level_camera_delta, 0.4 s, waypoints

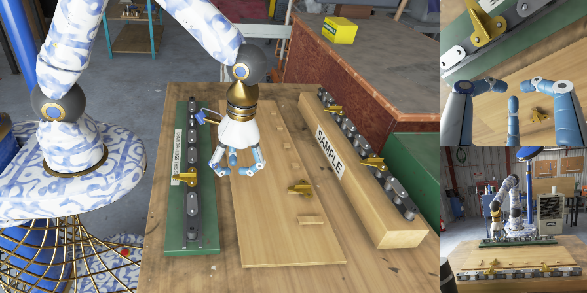R 55 456 512, -1 100 -2, 82 2 58, 23, tips 0 -20 133, 17 10 133, -17 9 132. Base. Camera 533, 3 60 80, 100 -5 0

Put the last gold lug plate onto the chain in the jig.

R654517505502502498501t500500500i500500500m500500500 B500500500
